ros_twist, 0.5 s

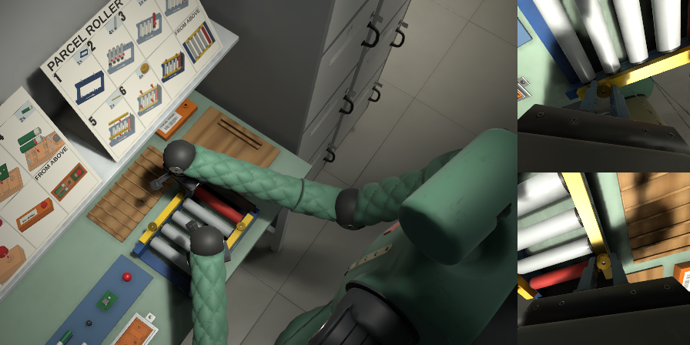R 706 49 81, 0 -2 -100, 100 2 0, 23. L 489 176 79, 0 0 -100, -49 -87 0, 23. Base. Camera 129 505 1742, 25 -35 -90, -75 -66 5

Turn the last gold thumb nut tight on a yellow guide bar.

right_twist: {linear: {x: 0.001, y: -0.001, z: 0.001}, angular: {x: 0.00, y: 0.00, z: 0.40}}
right_gripper: {position: 0.038}
left_twist: {linear: {x: 0.000, y: -0.001, z: 0.000}, angular: {x: -0.01, y: 0.00, z: 0.39}}
left_gripper: {position: 0.036}
cmd_vel: {linear: {x: 0.000, y: -0.001}, angular: {z: 0.000}}
